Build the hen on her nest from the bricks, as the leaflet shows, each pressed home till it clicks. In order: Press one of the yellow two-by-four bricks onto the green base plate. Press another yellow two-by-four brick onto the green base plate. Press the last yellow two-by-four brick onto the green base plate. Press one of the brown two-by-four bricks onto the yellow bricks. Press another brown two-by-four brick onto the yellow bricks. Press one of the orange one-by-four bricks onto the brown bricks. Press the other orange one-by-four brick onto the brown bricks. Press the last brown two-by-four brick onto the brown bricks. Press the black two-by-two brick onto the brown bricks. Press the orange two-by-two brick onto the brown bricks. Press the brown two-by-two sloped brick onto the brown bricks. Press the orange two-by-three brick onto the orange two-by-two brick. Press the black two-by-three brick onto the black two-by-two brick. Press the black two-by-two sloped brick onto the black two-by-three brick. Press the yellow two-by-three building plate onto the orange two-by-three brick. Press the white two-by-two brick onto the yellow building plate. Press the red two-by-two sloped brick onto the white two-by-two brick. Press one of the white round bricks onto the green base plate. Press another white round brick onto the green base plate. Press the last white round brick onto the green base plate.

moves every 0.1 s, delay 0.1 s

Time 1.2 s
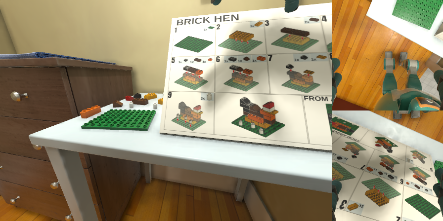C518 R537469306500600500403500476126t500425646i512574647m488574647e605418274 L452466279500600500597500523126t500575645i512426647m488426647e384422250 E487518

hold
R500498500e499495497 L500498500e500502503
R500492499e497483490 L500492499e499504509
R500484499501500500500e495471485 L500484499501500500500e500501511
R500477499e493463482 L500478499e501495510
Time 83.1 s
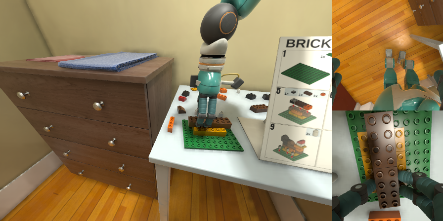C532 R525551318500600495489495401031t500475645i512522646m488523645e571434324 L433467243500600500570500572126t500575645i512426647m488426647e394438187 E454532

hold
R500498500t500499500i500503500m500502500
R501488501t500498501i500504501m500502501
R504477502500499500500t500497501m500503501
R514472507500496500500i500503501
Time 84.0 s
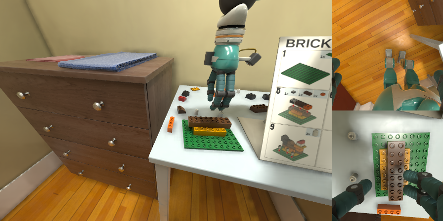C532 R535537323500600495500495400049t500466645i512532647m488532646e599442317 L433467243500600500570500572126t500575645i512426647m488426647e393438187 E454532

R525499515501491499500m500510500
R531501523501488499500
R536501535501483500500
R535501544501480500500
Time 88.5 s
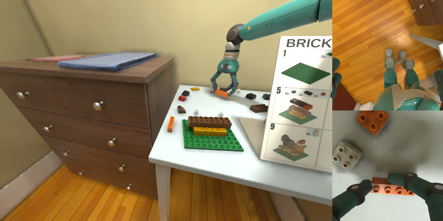C532 R569550382501600500575500434038t500471644i512508640m488544647e603474319 L433467243500600500570500572126t500575645i512426647m488426647e394438187 E454532

R487461480500489500500
R479470469499487500500e506464490
R473483460498484500500e507480490
R470491455499482500500
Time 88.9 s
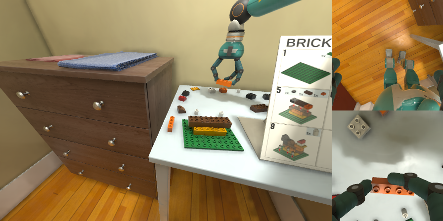C532 R561535372501600500585499448038t500471644i512508640m488544647e606458317 L433467243500600500570500572126t500575645i512426647m488426647e394438187 E454532

R469496454499481500500
R468496455499481500500
R467496454499481500500
R467496454499481500500
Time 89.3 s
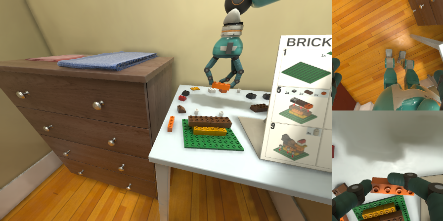C532 R546533349502600500597498477038t500471644i512508640m488544647e608455314 L433466243500600500570500572126t500575645i512426647m488426647e393438187 E454532

R467498454499481500500e482474508
R467500454499483500500e466451510
R473510461499486500500e450440509
R480523470499489499500e441450510
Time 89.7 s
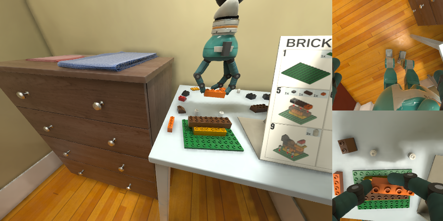C532 R533534330503600500600497503038t500471644i512508640m488544647e594437318 L433467243500600500570500572126t500575645i512426647m488426647e394438187 E454532

R488527482499493500500e452474509
R495523493499497501500e471492507
R499513500e487499504
R500506500e496501502
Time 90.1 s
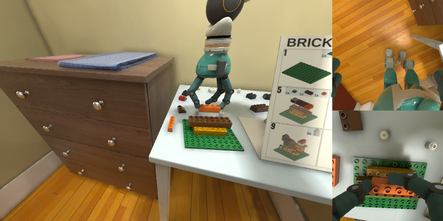C532 R530543325504600499600497509038t500471644i512508640m488544647e579430321 L433467243500600500570500572126t500575645i512426647m488426647e394438187 E454532

hold
hold
hold
hold
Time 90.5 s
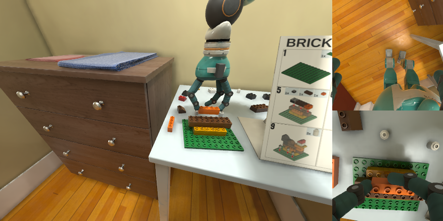C532 R530544325503600499600497509038t500471644i512508640m488544647e579431321 L433467243500600500570500572126t500575645i512426647m488426647e394438187 E454532

R501500501
hold
hold
hold
R500502501
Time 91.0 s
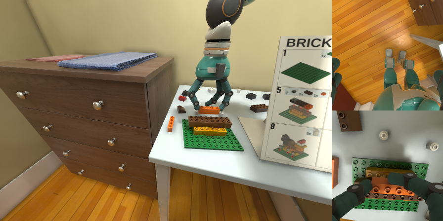C532 R530544325503600499600497509038t500471644i512508640m488544647e579431321 L433467243500600500570500572126t500575645i512426647m488426647e394438187 E454532

R500506502501499500500
R500509501
R500510500
R500510499
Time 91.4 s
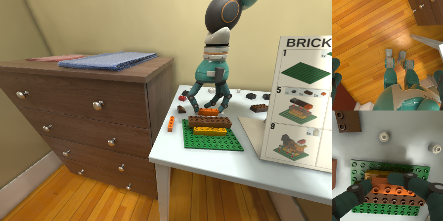C532 R530547326503600500599497510038t500471644i512508640m488544647e577431322 L433467243500600500570500572126t500575645i512426647m488426647e394438187 E454532

R500508498
R500507499
R500506500
hold
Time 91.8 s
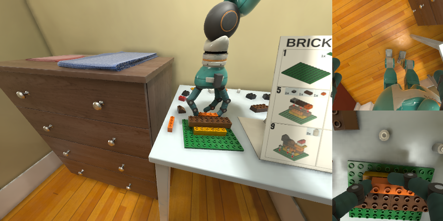C532 R530550325503600500599497510038t500471644i512508640m488544647e573431323 L433467243500600500570500572126t500575645i512426647m488426647e394438187 E454532

R501502499
hold
hold
R501501499
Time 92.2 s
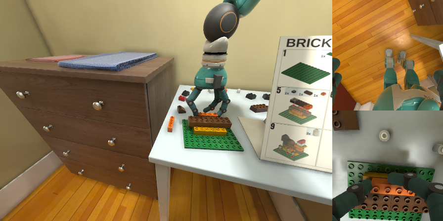C532 R530550326503600500599497510038t500471644i512508640m488544647e572431323 L433467243500600500570500572126t500575645i512426647m488426647e394438187 E454532

R500500499501500500500t500525492
R500501499
hold
R501502499
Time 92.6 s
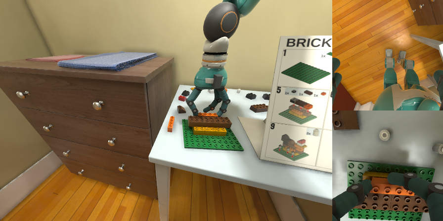C532 R530550325504600501599496510038t500471644i512508640m488544647e572431323 L433467243500600500570500572126t500575645i512426647m488426647e394438187 E454532

R501504499
R501506499
R501509499
R501510498
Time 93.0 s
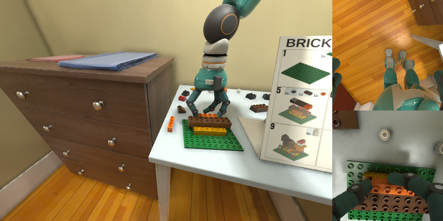C532 R530551325504600501599496510038t500471644i512508640m488544647e570431323 L433467243500600500570500572126t500575645i512426647m488426647e394438187 E454532

R502510496500501500500t500529489m500462492
R502511496
R503511496
hold
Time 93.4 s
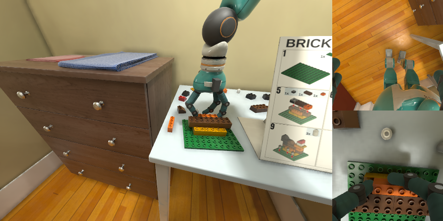C532 R529552325504600501599496510036t500475643i512508640m488547646e569432324 L433467243500600500570500572126t500575645i512426647m488426647e394438187 E454532

hold
hold
R505504499
R504499499t500518494m500469496
R501499501t500507498m500489500
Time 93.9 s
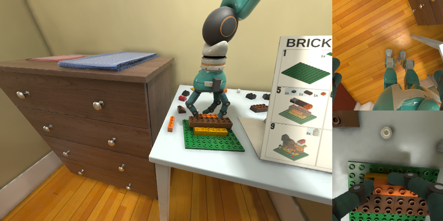C532 R530552325504600501599496510036t500475643i512508640m488548646e569431324 L433467243500600500570500572126t500575645i512426647m488426647e394438187 E454532

R498499502t500500499i500501500m500501500
Rt500498500i500502500m500502500
Rt500497500i500504501m500502500
Rt500497500i500505501m500503500
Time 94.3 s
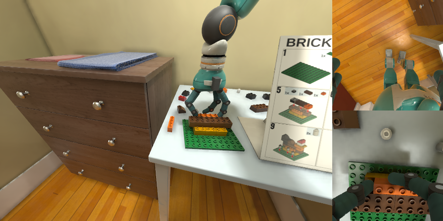C532 R529551325504600501599496510040t500472643i512509640m488551646e569431323 L433466243500600500570500572126t500575645i512426647m488426647e394438187 E454532

Rt500485501i500523504m500510500
Rt500485502i500529505m500509500
Rt500488502i500526504m500504500
Rt500494501i500516502m500497500
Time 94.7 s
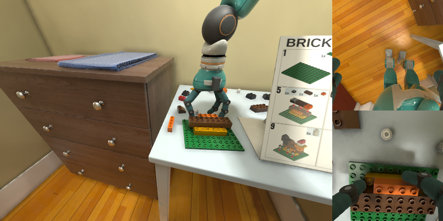C532 R529551325504600501599496510069t500459644i512532645m488559646e569431323 L433466243500600500570500572126t500575645i512426647m488426647e394438187 E454532

Ri500508501m500494500
Rm500493500
Ri500502500m500493500
Rm500493500
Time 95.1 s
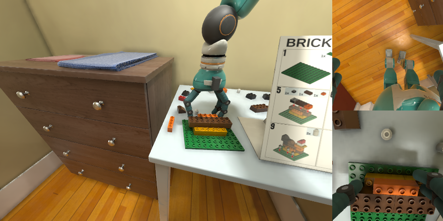C532 R529551325504600501599496510075t500456645i512543647m488553646e569431323 L433467243500600500570500572126t500575645i512426647m488426647e394438187 E454532

Rt500499500m500493500
Rm500494500
Rm500495500
hold
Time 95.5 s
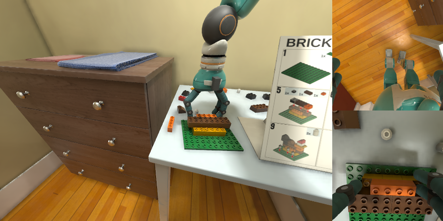C532 R529551325504600501599496510073t500455645i512544647m488546646e569431323 L433467243500600500570500572126t500575645i512426647m488426647e394438187 E454532

R499501499m500499500
hold
hold
hold
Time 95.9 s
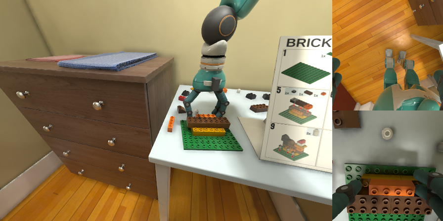C532 R529552325504600501599496510073t500455645i512544647m488545646e569431323 L433467243500600500570500572126t500575645i512426647m488426647e394438187 E454532

R500489500
R500479500
R500477499
R500481499
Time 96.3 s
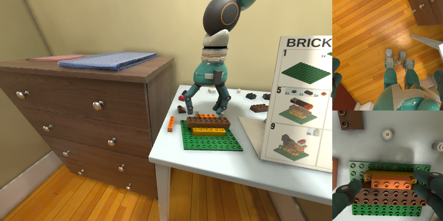C532 R529546325503600501599497510073t500455645i512544647m488545646e573430322 L433467243500600500570500572126t500575645i512426647m488426647e394438187 E454532

R500488500
R500496500
hold
hold
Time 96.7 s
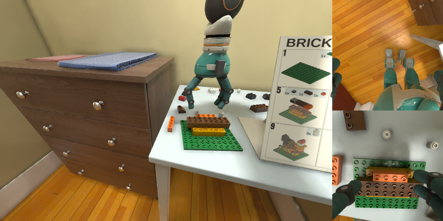C532 R529542324504600501599496510073t500455645i512544647m488545646e579429320 L433467243500600500570500572126t500575645i512426647m488426647e394438187 E454532

hold
B502505500
B506513500
B510521500
B512526500
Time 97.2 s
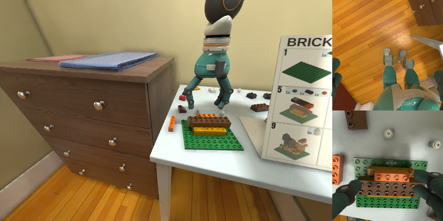C532 R529542324503600501599497510073t500455645i512544647m488545646e576429320 L433466243499600500570500572126t500575645i512426647m488426647e391438186 E454532

B512527500
B510524499
B507516499
hold
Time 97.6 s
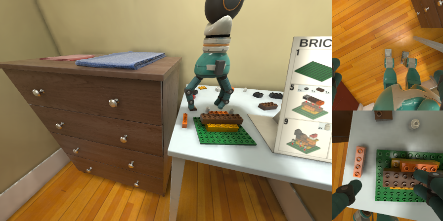C532 R529541325504600501599496510073t500455645i512544647m488545646e579429320 L433467243500600500570500572126t500575645i512426647m488426647e394438187 E454532

hold
hold
hold
hold
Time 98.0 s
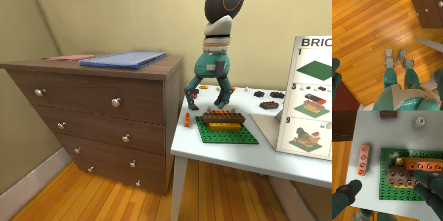C532 R529542324504600501599496510073t500455645i512544647m488545646e578429320 L433466243500600500570500572126t500575645i512426647m488426647e393438187 E454532

hold
hold
hold
hold
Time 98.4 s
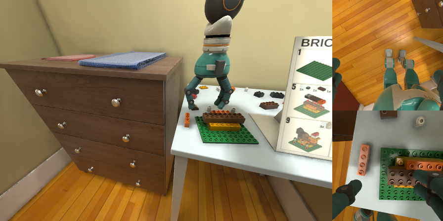C532 R529542325504600501599496510073t500455645i512544647m488545646e578429320 L433467243500600500570500572126t500575645i512426647m488426647e394438187 E454532

hold
R497500501500508500500t500499500i500501500m500501500
R494501503500516500500
R492501504500526500500
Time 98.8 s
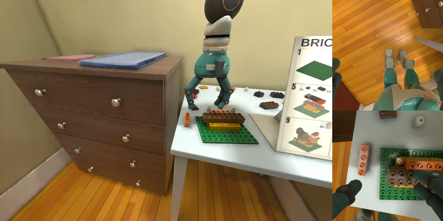C532 R528542325504600501600496505073t500455645i512544647m488545646e578429320 L433467243500600500570500572126t500575645i512426647m488426647e394438187 E454532

R490501504500535501500i500501500
R490501505500542501500
R490502505500545501500e495502503
R491502505501546501500e496504503
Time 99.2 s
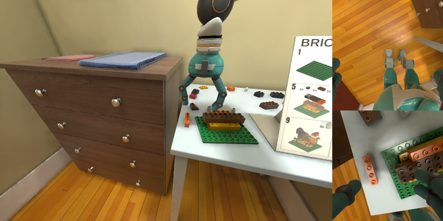C532 R524542327503600499587497450074t500454645i512545647m488545646e572428321 L433467243500600500570500572126t500575645i512426647m488426647e394438187 E454532

R491502504501546500500e493503503
R491502504501547500500e494503503
R491503504501546501500e493502502
R491505504501545501500e493503504
